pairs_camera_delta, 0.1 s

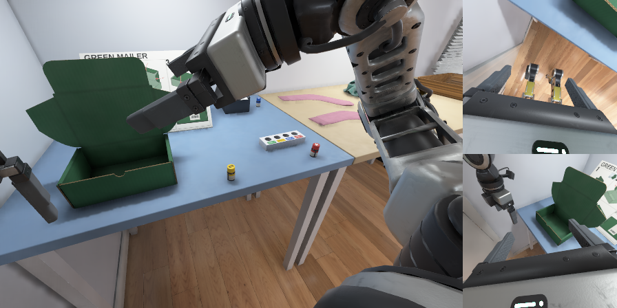R -81 -78 226, -86 25 45, 12 -75 65, 110. L -295 98 224, 0 82 57, 81 -34 48, 110. Base. Head -36 35. Camera 351, 0 -82 -57

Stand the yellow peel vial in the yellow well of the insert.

R: position x=+10 y=+2 z=+19 rotation rx=-2.5 ry=+3.2 rz=-0.2 grip=-40
